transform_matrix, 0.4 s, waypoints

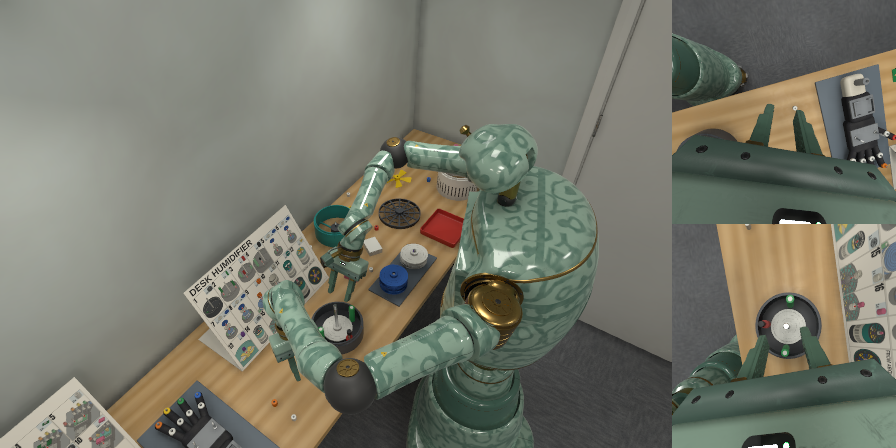R 433 62 180, 14 38 -91, 96 -28 3, 45. L 434 335 214, -23 25 -94, 74 67 0, 28. Base. Camera 132 837 1251, 26 -67 -69, -95 -30 -6
right matrix: 0.244 0.960 0.139 0.433 0.880 -0.279 0.384 0.062 0.407 0.029 -0.913 0.180; gripper: 0.045
left matrix: -0.635 0.739 -0.226 0.434 0.694 0.674 0.253 0.335 0.339 0.004 -0.941 0.214; gripper: 0.028
base: 0.000 0.000 0.000

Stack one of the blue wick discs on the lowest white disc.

right matrix: -0.063 0.998 -0.004 0.354 0.883 0.057 0.466 -0.078 0.465 0.026 -0.885 0.166
left matrix: -0.635 0.739 -0.225 0.434 0.694 0.674 0.254 0.334 0.340 0.005 -0.941 0.214
